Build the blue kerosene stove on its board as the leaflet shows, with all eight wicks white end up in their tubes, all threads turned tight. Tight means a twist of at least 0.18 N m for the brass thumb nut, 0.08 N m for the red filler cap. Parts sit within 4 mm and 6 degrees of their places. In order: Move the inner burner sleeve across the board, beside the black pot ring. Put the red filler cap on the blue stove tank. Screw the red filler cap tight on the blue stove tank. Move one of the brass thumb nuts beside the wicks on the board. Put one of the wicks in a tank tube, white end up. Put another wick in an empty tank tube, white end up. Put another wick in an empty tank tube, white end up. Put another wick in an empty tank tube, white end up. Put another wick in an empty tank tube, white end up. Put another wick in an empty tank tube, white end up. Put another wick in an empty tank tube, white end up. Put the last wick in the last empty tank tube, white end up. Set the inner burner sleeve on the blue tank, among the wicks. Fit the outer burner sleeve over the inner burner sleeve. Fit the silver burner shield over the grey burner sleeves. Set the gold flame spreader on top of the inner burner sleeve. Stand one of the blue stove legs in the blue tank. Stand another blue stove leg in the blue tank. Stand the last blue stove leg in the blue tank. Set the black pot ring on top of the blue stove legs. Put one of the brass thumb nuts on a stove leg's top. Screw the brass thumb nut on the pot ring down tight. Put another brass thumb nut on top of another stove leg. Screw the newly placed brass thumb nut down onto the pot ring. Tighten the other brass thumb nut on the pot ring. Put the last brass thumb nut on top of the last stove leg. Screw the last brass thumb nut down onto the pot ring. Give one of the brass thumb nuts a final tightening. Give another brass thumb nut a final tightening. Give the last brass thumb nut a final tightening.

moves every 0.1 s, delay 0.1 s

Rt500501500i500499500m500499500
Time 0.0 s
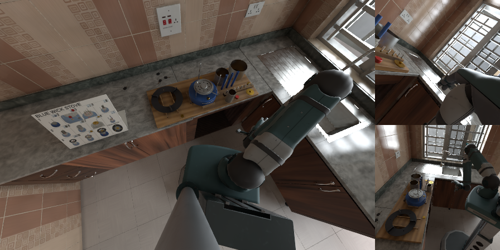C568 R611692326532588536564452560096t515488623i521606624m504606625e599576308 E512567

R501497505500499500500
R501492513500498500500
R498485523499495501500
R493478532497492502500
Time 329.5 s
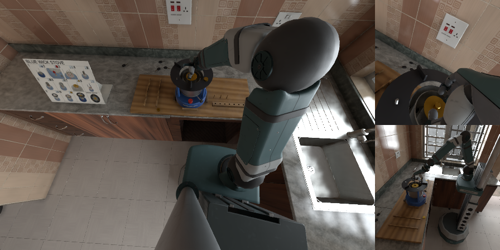C568 R498638388473596504505497600022t517521607i517572608m507544574e535536289 E512567

R460501506503484493500
R461505503503484493500
R463510499504483492500
R464514495504483492500
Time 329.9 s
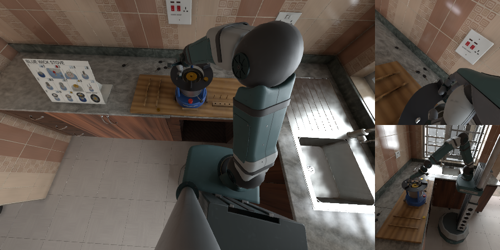C568 R482639390483598503480494598022t517521607i517572608m507544574e528540294 E512567

R466519492504484493500
R468524489504484493500
R470530484504484493500
R472535480505484493500
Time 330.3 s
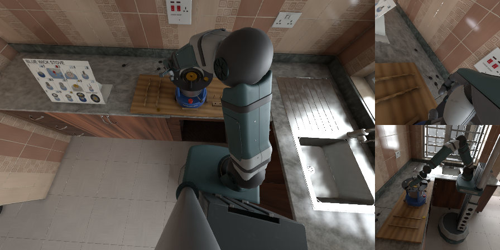C568 R469647388494600506456492590022t517521607i517572608m507544574e521544298 E512567

R475540476505484493500
R476542474505484494500
R476542474505484494500i500501500
R476543474504484493500
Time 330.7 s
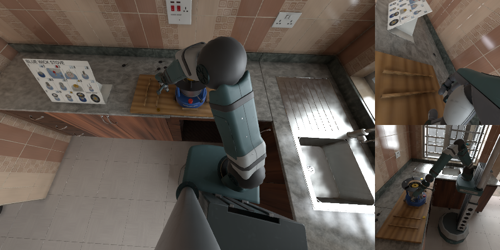C568 R458663379502599512436492576022t517521607i517572608m507544574e513550302 E512567

R476543474505484493500
R478542475505485494500
R481541476505486495500
R487536481503490496500
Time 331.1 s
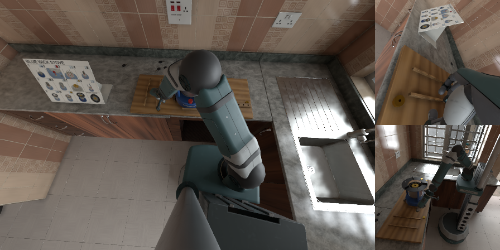C568 R449681369508598520419495559022t517521607i517573608m507544574e503559305 E512567

R494528487502494498500
R498517493
R500507496
hold
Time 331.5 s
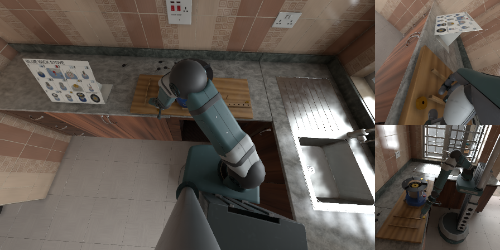C568 R446693364510597524413496550022t517521607i517573608m507544574e497566307 E512567

hold
hold
R499506500
R499512500
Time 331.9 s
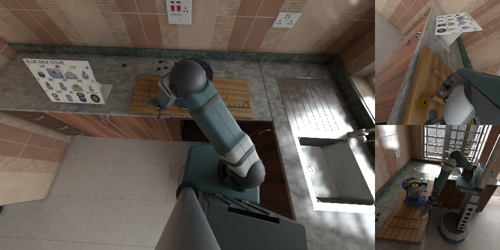C568 R446693364510597524413496550022t517521607i517573608m507544574e497566307 E512567

R499517500
R499518500
R499517500
R500513500
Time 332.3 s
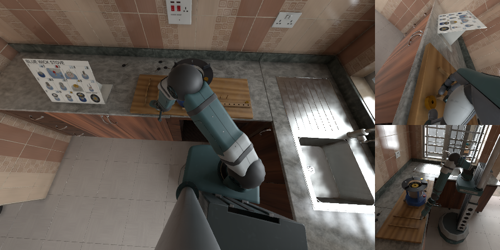C568 R445700364510597524413496550022t517521607i517573608m507544574e495571309 E512567

R500507500
hold
hold
Rt501505500i501495500
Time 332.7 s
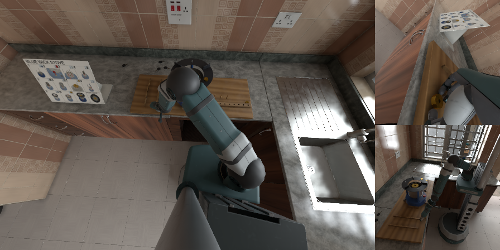C568 R445703364509597524413496550022t517521607i517573608m507544574e494574310 E512567

hold
Ri501495500
Ri500495500
Rt500502500i500495500
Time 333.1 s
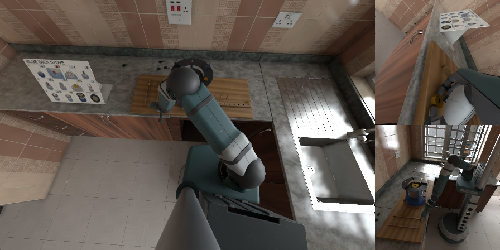C568 R445703364509597524413496550016t517525607i518568608m507544574e494574310 E512567

Ri500495500
Ri500497500
Rt500500499i500499499m500500499
R501499500t500501499i500498499m500500497
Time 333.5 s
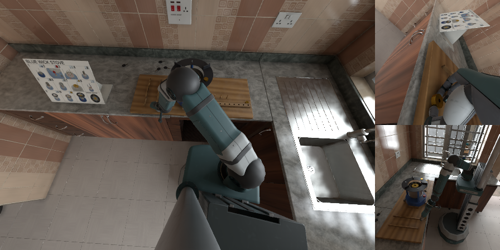C568 R445703364509597524413496550013t517526607i518564608m507544574e494574310 E512567

R502492501t500503499i501496499
R503481504m500500497
R505468507500501500500m500500497
R507459510500502500500m500500497
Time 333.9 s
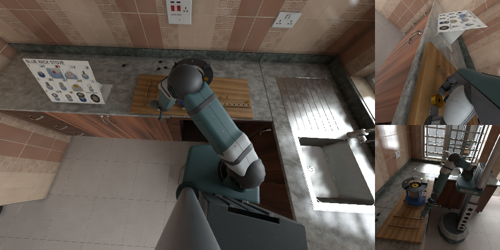C568 R446698365510596524414496550012t517527607i518563608m507544571e496571309 E512567

R508452512500503500500m500500497
R509449513500503500500i500496498m500500497
R510447514500503500500
R512447514500503500500
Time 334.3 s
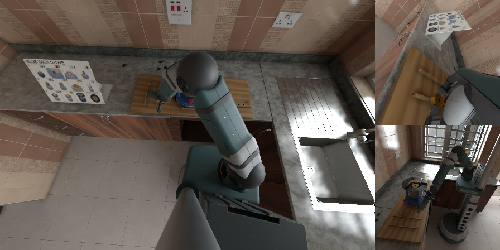C568 R450675370510596524416495554011t517528607i518563608m507544567e505555303 E512567

R516449515499504499500
R521452516499505499500
R527456516500506500500
R533459516500507500500i500497499
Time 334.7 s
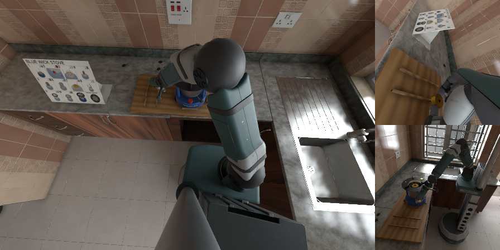C568 R456657376512597523419496559011t517528607i518563608m507544566e512548298 E512567

R538462517500508500500m500500501
R540466517500508500500
R541477517500508499500i501496498
R540488517500508499500
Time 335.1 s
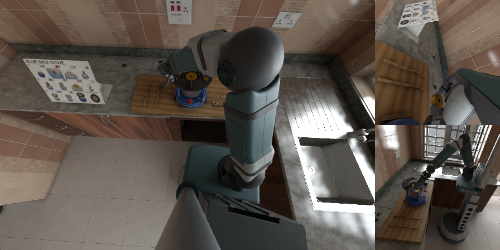C568 R472642382514597522426496567011t517528607i518564608m507544567e522540292 E512567

R533499514500507500500m500500499
R523505509500505500500
R513505504i500497499
Rm500500501
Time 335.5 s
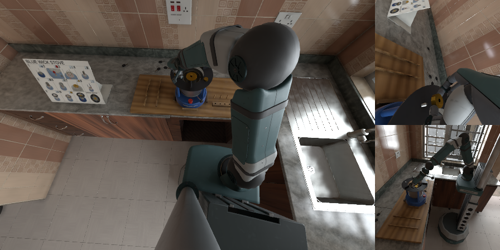C568 R483641386516597520432496574011t517528607i518563608m507544566e527539292 E512567

R502500501
hold
hold
hold
R499500496
